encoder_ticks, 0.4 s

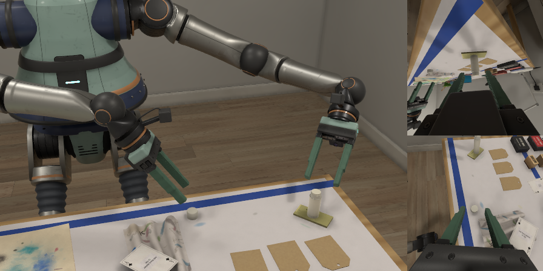R joints 82 -7 -94 63 -95 47 -4, 494 213 72, 19 57 -80, 96 -29 2, 47. L joints 33 60 -12 49 110 -75 101, 529 517 78, 62 -55 -56, 67 75 2, 51. Torso joints 261. Camera 1227 93 623, -85 19 -49, 23 97 -1
2983,1971,979,2766,972,2581,2005,47,2423,2736,1910,2605,3300,1199,3194,51,261

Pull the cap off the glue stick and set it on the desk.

3021,2003,998,2821,984,2613,2028,47,2407,2779,1933,2636,3320,1171,3221,51,260
